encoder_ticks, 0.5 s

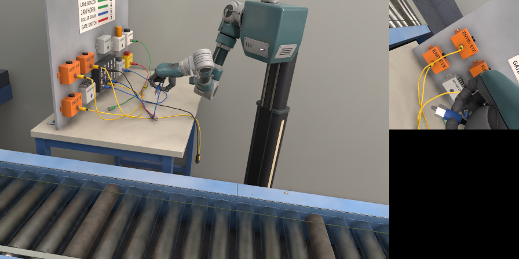R joints 17 5 -38 119 -53 -113 35, 469 -126 1030, 10 -49 -87, 80 -48 36, 3, tips 18 33 107, 18 56 110, 6 46 61, -10 43 54, -22 43 50. Torso joints 804. Base. Camera 1139 989 1486, -56 -71 -43, -81 58 9
2240,2100,1614,3403,1440,762,2442,3,18,33,107,18,56,110,6,46,61,-10,43,54,-22,43,50,804,0,0,2048

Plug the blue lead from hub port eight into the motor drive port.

2240,2096,1737,3335,1404,761,2605,0,18,45,99,22,37,96,6,46,62,-10,43,55,-22,42,51,804,0,0,2048
